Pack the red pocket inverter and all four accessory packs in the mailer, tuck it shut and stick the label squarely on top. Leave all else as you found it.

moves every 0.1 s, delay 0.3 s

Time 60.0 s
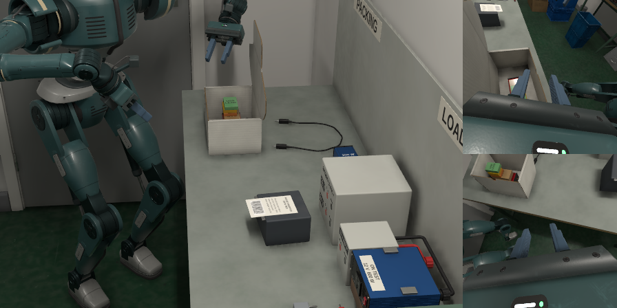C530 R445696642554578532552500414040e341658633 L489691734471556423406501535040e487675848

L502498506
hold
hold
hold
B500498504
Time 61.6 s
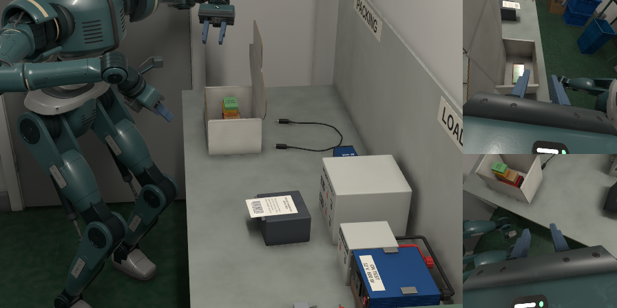C530 R461695642545578543569500428040e365658608 L484687749491557419401500511040e447683853

B508463572
B509463572
B509464570
B508465568
B507467564
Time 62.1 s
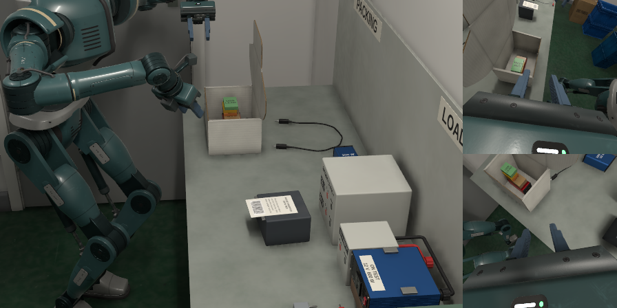C530 R480695647532578554586500449040e396658588 L473687757512557419401500485040e411683847

B506469559
B506472553
B505475547
B504480539
B503484531
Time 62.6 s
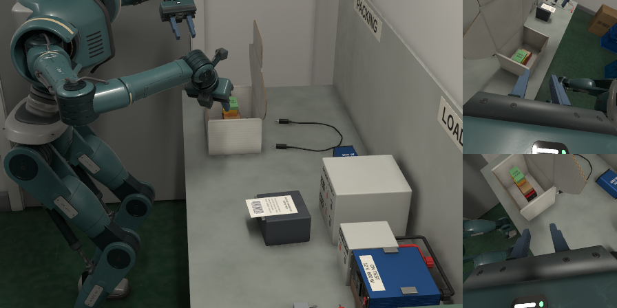C530 R495695656518578560596500470040e426658579 L463687760531557424408500462040e381683834

B502488523
B501493514
hold
hold
hold
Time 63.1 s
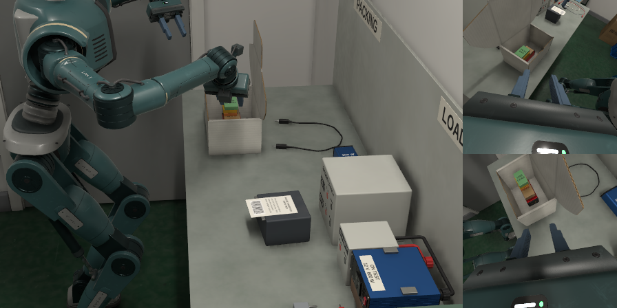C530 R502696661511578562598500482040e441658577 L457687761540557429413500451040e369683825

hold
R502501499 L501502500
R511504495498496500500 L504511501501501500500
R523507489497492501500 L509522502501503501500
R538509486496488501500 L516535505501504501500
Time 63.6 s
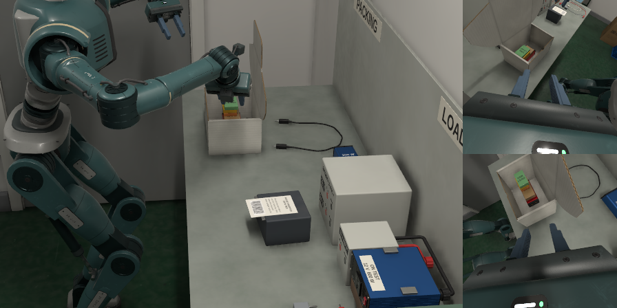C530 R502695662511578562598500483040e441658577 L457687761540557429413500451040e369683826

R546510488495486500500 L520544509502504501500
R539510497496488500500 L521545513503504501500e520476509
R526509505497491500500 L521540515503504501500e527458512
R514506505498494499500 L518531517503503501500e535432511
R506503502 L516522519504502501500e539429505
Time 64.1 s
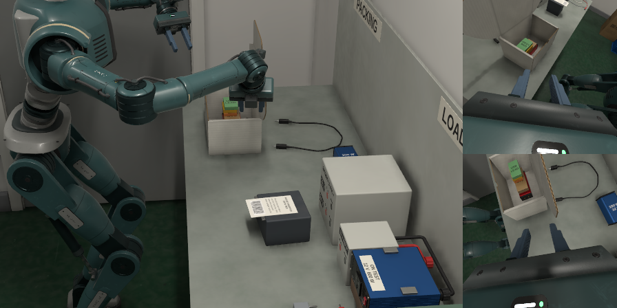C530 R519699656499582558600500501040e455659590 L464703764535560428410499456040e375676829

L516517519504501501500e536449498
L515517515503502501500e534471495
L522512521505502502500e536475492
L532507529509503503500e545475487
L540496528511504504500e547476483
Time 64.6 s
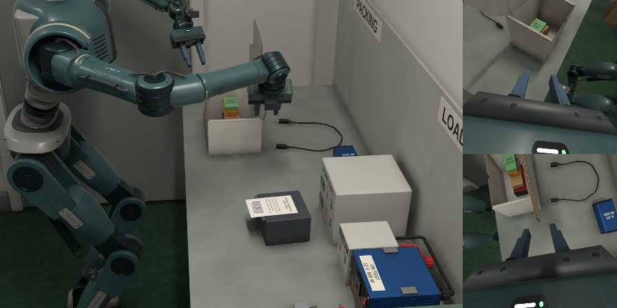C530 R524702658495583556600500508040e459660595 L474717773530565430408500460040e394648830

L544485521511505504500
L544476509510506504500
L544473497509508503500
L542473487507510501500
L540474480505512500500
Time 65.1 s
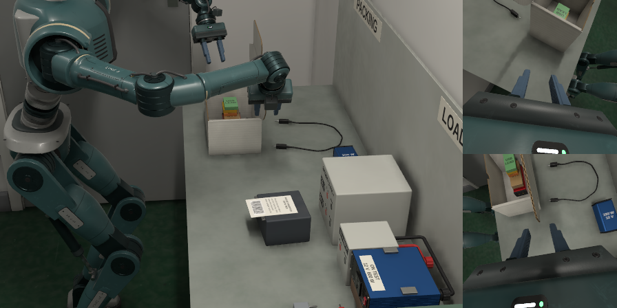C530 R524702658496583556600500508040e459660595 L493716785521577439405500468040e418636821

L532478480503513500500
L522484484502511500500
L511491492501506500500
L504496497500502500500
hold
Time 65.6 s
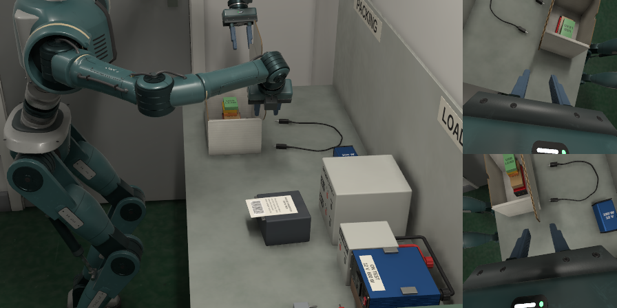C530 R524702658496583556600500508040e459660595 L513703776506583444401500488040e439633805

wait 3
L500500501
hold
L500500501
hold
hold
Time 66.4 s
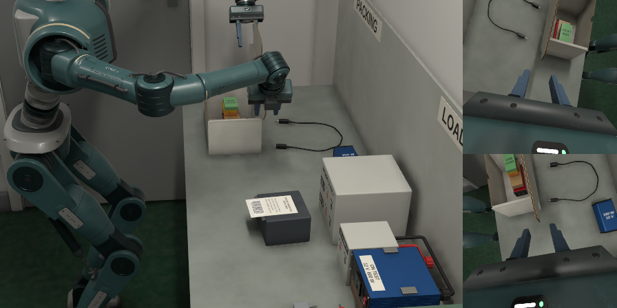C530 R524702658496583556600500508040e459660595 L515701775505583444400500492040e440633804

L498500501
L488499502
L476496504
L462493506
L452492508e455488529
L447492508
L446491508
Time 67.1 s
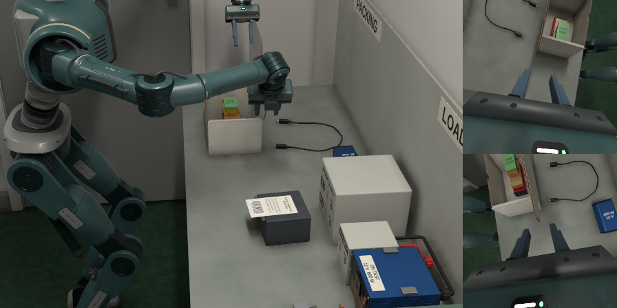C530 R524702658496583556600500508040e459660595 L510701776505583444400500492040e435631807

L446491508
L447492508500501501500
L454493507
L461494506e458523515
L465495505
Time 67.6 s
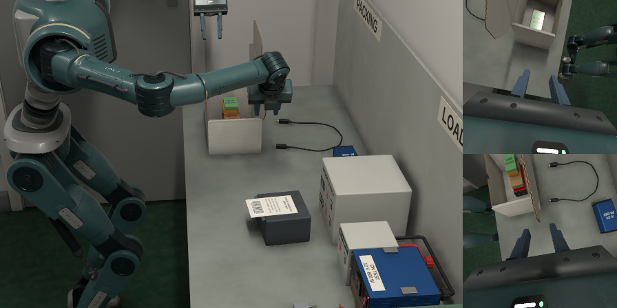C530 R524702658496583556600500508040e459660595 L479696782506583445400501491040e402628824

L468496505500501501500e465526509
L472496504e472507502
L474496504e475490496
L474497505
L475512505
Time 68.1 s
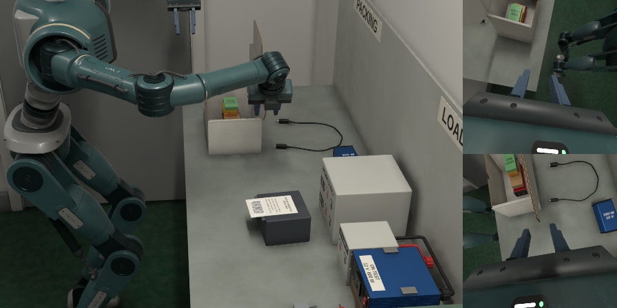C530 R524702658496583556600500508040e459660595 L460693785505583444400501492040e382639829

L479531505
L494542502
L511542498
L525527495500501500500
L532508494
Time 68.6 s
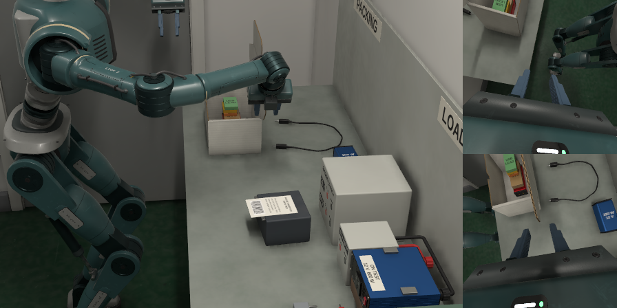C530 R524701658496583556600500508040e459660595 L448700787505583445400500492040e375635827

L534497495e524579505
L539495494500499500500e537585494
L547494491e552569485
L551494489e559545480
L553493489e560526477
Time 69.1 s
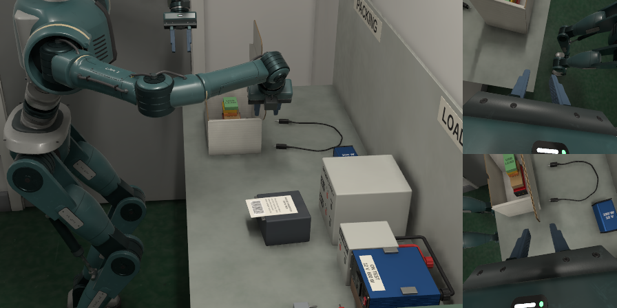C530 R524702658496583556600500508040e459660595 L462708785504583444400500492040e389670830

L553493489501500500500
L553493489
L554493489
L554493490
L547494492
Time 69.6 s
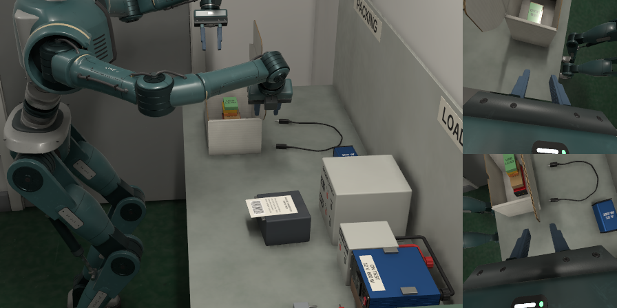C530 R524702658496583556600500508040e459660595 L490705780504583444400499492040e421684818

L536495494
L522497497501500499500
L510499499
L502501501500500499500
hold
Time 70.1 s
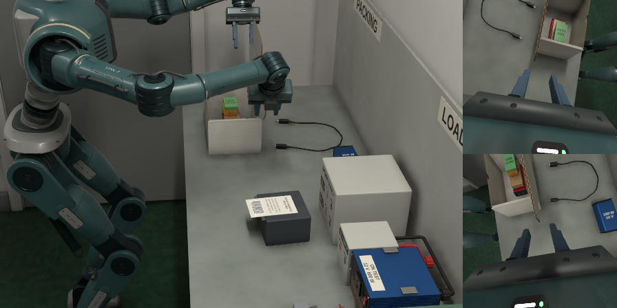C530 R524702658496583556600500508040e459660595 L513702775504583444400499492040e441678804

hold
L500500500
R500499501500500500497 L501500498
R500496507 L502500491
R500494515500500500497 L502499482500499500497
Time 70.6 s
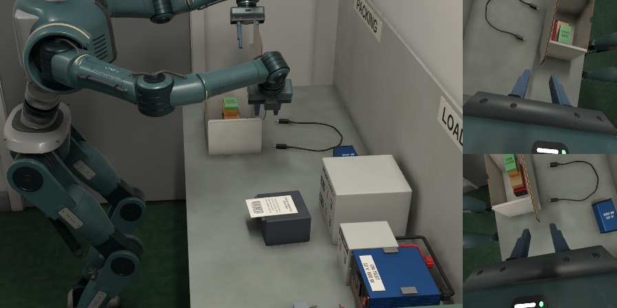C530 R524702658496583556600500508040e459660595 L514702775504583444400500492040e441678804

R499495521 L502500475
R498498524500500500497 L503500472500500500497
R499500522 L502500474500500500497
R499500518500500500497 L502499479
R499500510 L501500489500500500497
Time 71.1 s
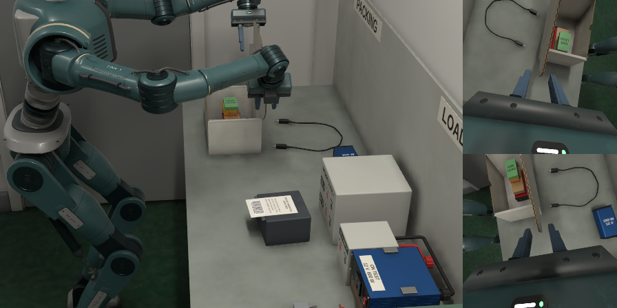C530 R524700666496583556600500508031e461659598 L516702766505583445400500491036e443680801

R499500504500500500496
R500500500 L500500500499500500497
R500500500500500500497 L500500500
L500500500500500500497
R500500500500500500497
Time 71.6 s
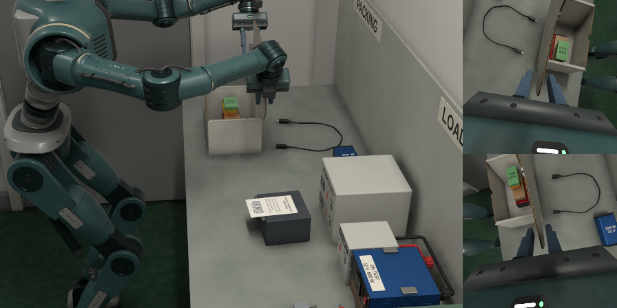C530 R523700671496583556600500508024e462659600 L516701760505583444400500491028e444680800

L500500500500500500497
R500500499500500500497
L500500500500500500497
R500500500500500500497
L500500500500500500497
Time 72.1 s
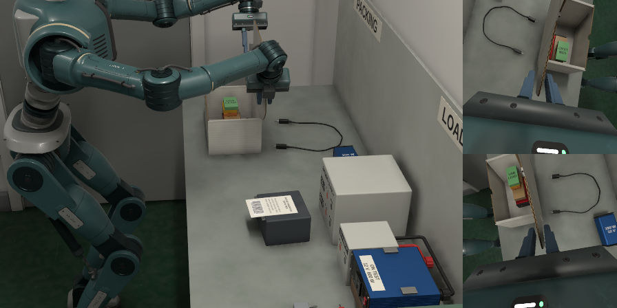C530 R523700671496583556600500508015e462659600 L516701760505583444400500491022e444680800

R500500500500500500497
L500500500500500500497
R500500500500500500497
L500500500500500500497
hold
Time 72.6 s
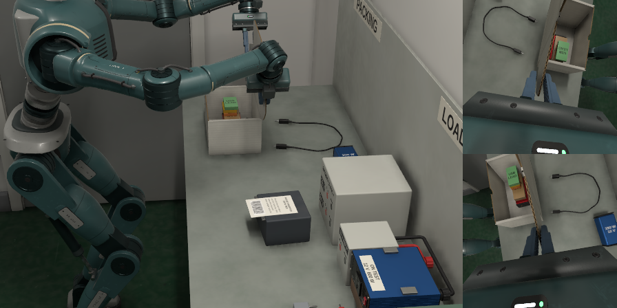C530 R523700671496583556600500508007e462659600 L516701760505583444400500491013e444680800

L500500500500500500497
hold
L500500500500500500497
hold
hold
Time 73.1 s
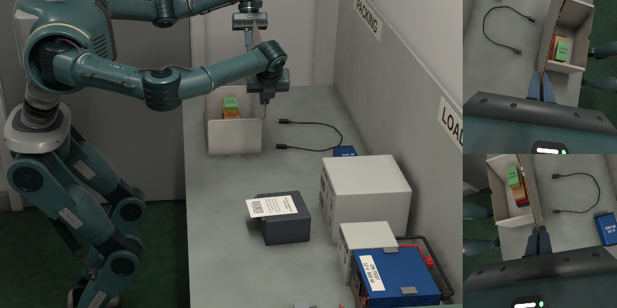C530 R523700671496583556600500508002e462659600 L516701760505583444400500491003e444680800

R497500500500504500500 L497500500500496500507
R494500500500509500500 L494500500500491500500
R491500500500514500500 L492500499500486500500
R490500501500517500500 L490500498500483500500
R489500502500518500500e486492483 L489500497500481500500
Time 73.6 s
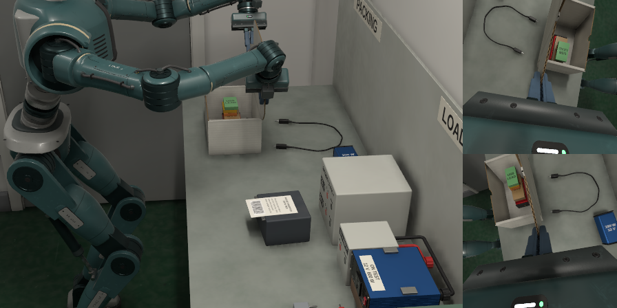C530 R522700671499583556600500501002e461659598 L515701760508583445401500485002e442682802

R489500503500519500500 L489500496500481500500
R489500503500519501500 L490500495500481500500
R489500504500518501500 L490500494500481500500
R489500505500518501500 L490500493499482500500e488507505
R489500506500519500500 L491500493499482500500
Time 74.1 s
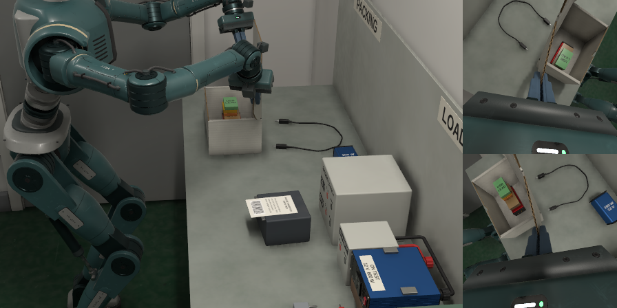C530 R517700672518583553595500468002e454655589 L510701758527583451412501453002e432687809

R490500506500519500500 L492500492500482501500
R491500507500518501500 L492500492500481501500
R491499508500518501500 L492500491500481500500
R491500509500519501500 L493500491500482500500
R492500509500519501500 L494499490500482500500
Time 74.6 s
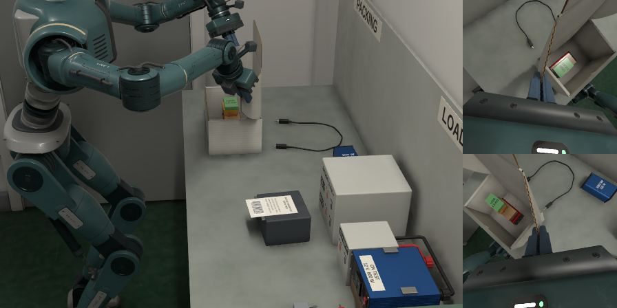C530 R511700675535583544578500438002e452652587 L505701754542583463433500426002e426689812

R493500509500518501500 L494499490500482500500
R494500510500518500500e511494514 L495499489499482500500
R494500510500518500500e513493519 L496499489499482500500
R495499511500518500500e514493521 L497499488500482500500
R496499511500518500500 L497499488500482500500
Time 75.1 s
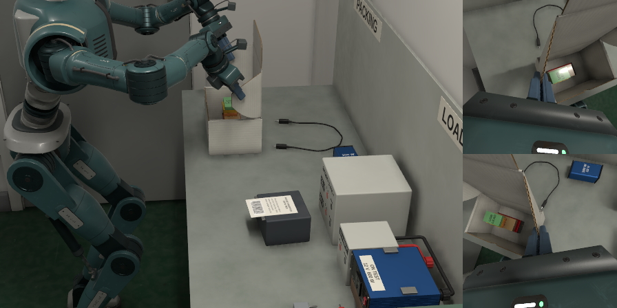C530 R507700679548583529552500415002e456649592 L501701749552583479463500407002e429691809

R497500511500518500500 L498499488500482500500
R497500511500518500500 L498500488499483500500e516499484
R497501511501518499500 L498501488499483498500e516493487
R496502510501517496500 L497502489500484496500e513492491
R493506507501512491500 L495506491500488491500e504495499
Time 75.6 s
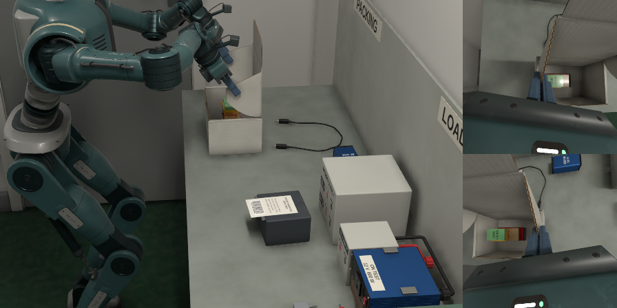C530 R505700685555583511520500402002e464647605 L500701743556583498497500400002e437693800

R491509504501507487500 L491509494500494486500e494498508
R489512501501502484500 L489512497501498483500e486505512
R489513500501500483500 L489513498501500483500e484508512
R491511500501499486500 L491511498501500487500e492494513
R494508501501499491500 L494508497501501491500e506467514
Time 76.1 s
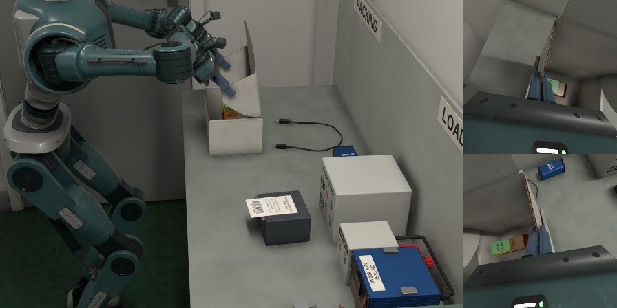C530 R501703688571571501500501400003e468649614 L497705739571570510516499401002e437691801

R496505501501499495500 L496506499501501495500e512456513
R498503501500500498500 L498504501e507472507
Le502490503
L499501500500500501500
L499501500
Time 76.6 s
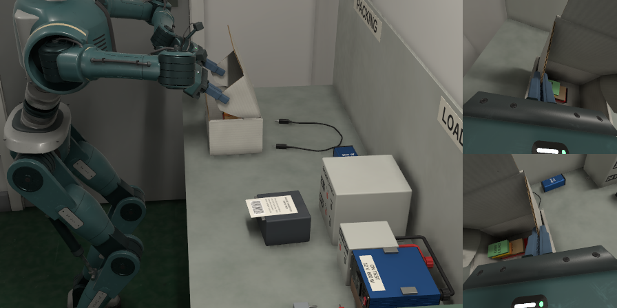C530 R498707688582557503501503400002e469654617 L494709739582557511515498401002e438680807

hold
L499501500500500501518
hold
hold
hold
L500500500500500500503
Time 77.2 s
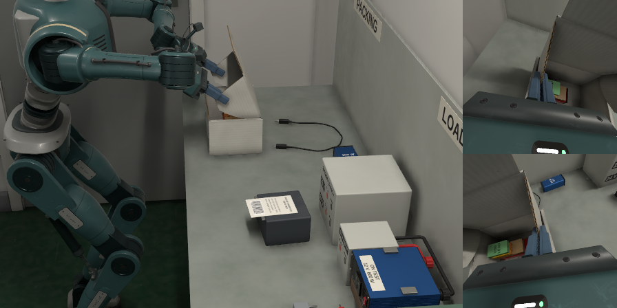C530 R498707688582557502500503400002e469654617 L494709739581557511515498401011e438679807

hold
L498497500500501502500
L495492500499502506500
L493485499499503510500
L489478499499504514500
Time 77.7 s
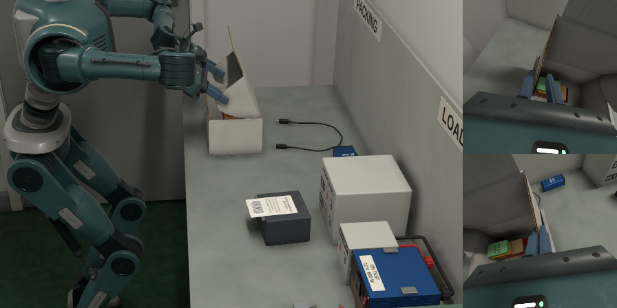C530 R498707688582557502500503400002e469654617 L494709739581558511515498401023e438679807

L488476501499507514500
L491481505499513509500
L495486508499517504500
L498484510499518501500
L500480509498518500540
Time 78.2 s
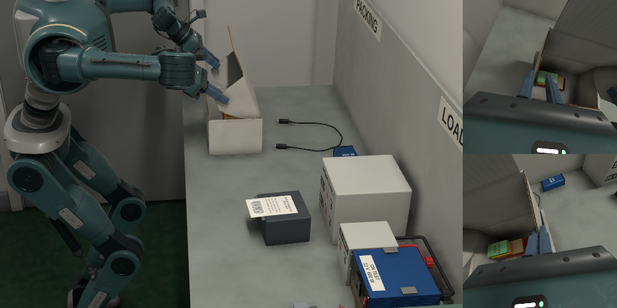C530 R498707688582558502500503400002e469654617 L489699739569573502506498400023e436671811

L502477508498518499500
L504474507498519499500
L506472505498519499500e482485510
L508472502497518499500
R500500501500499500500 L510471499497518499500
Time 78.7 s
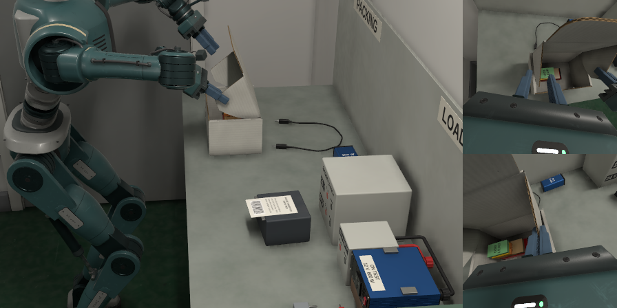C530 R498707688582558502500503400002e469654617 L489689743565573478472495404040e422665822

L511472496497519499500
L513472493497519499500
L514475491497518499500
L516478489496518499500
L517482488496519500500
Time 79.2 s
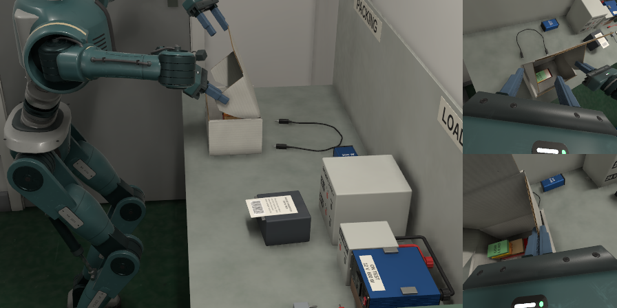C530 R498707688582558502501503400002e469653617 L494674743554570453441491419063e421660823

L519486486497519501500
L520491484497518501500
L521497483497518501500
L520504483497518501500
L520512484497518502500
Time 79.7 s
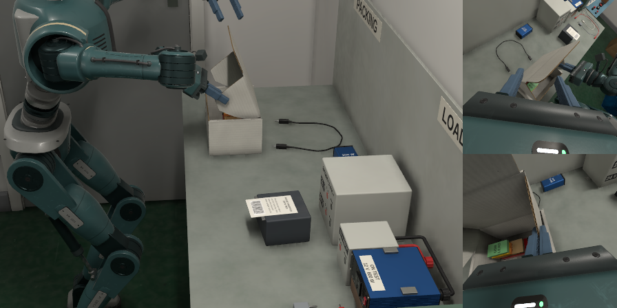C530 R498707688582557502501503400002e469653617 L502664738536567435420487442063e431660817

L519519486498518502500
L515526487499518502500
L511526488500516502500
L506521491500512502500
L502513495500507501500
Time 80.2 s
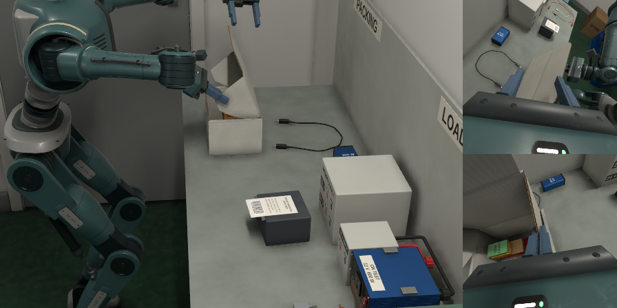C530 R498707688582558502501503400002e469653617 L513669728507563423405481476063e449664798

hold
hold
hold
L495500500
L488501499
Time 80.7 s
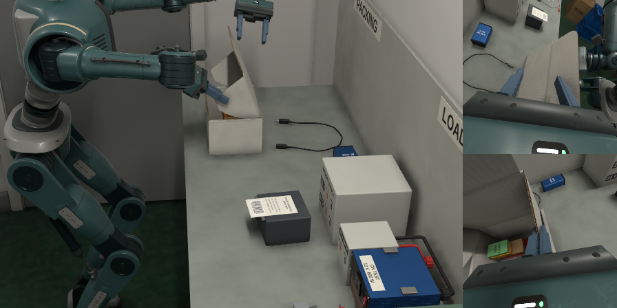C530 R498707688582558502501503400002e469653617 L516676725493563423403479492063e453665792

L481504499
L478508499
L478514498
L481520498500501500500
L487525498
